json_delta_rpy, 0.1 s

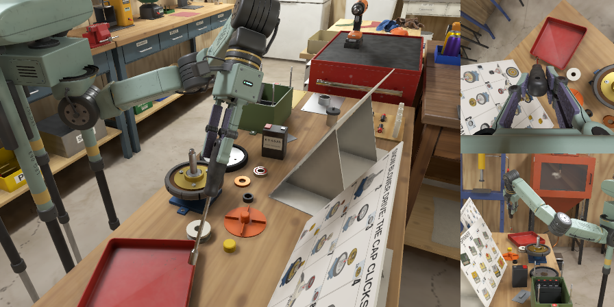R 722 -308 265, -16 -52 -84, -60 73 -34, 31. Base. Camera 856 -794 570, -20 83 -53, 98 22 -2

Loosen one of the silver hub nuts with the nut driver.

{"arm": {"position": {"x": -12.5, "y": 15.1, "z": 6.9}, "rotation": {"roll": 2.9, "pitch": -4.9, "yaw": -8.4}, "grip": 0.18}}
